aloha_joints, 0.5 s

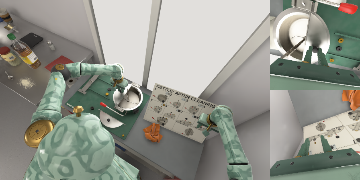R joints 83 55 -73 89 119 -115 70, 531 -358 176, 2 -1 -100, -1 100 -1, 38. L joints 98 40 -104 90 119 -85 73, 532 209 123, 0 -9 -100, 0 100 -9, 19. Torso joints 309. Base. Camera 120 -118 966, 47 24 -85, 50 -87 2
[1.718, 0.697, -1.822, 1.562, 2.070, -1.491, 1.281, 0.17, 1.457, 0.967, -1.271, 1.553, 2.072, -2.015, 1.221, 0.34, 0.309, 0.000, 0.000, 0.000]

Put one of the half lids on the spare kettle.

[1.701, 0.698, -1.822, 1.556, 2.055, -1.478, 1.269, 0.31, 1.457, 0.967, -1.271, 1.554, 2.073, -2.015, 1.222, 0.34, 0.309, 0.000, 0.000, 0.000]
